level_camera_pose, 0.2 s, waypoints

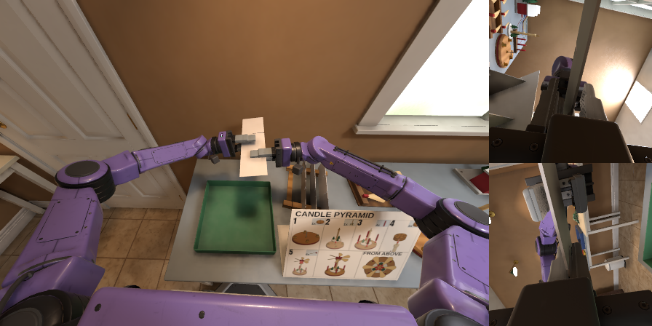R 33 420 382, -99 15 2, 15 99 -1, 6. L 31 420 449, 99 -15 -3, -15 -99 0, 30. Base. Camera 743, 0 77 64, 100 0 0
R508605345401515502515599499006 L508605362599485497485401500030 B500500500

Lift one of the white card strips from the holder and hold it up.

R508605345401515502515599499000 L508605362599485498485401500001
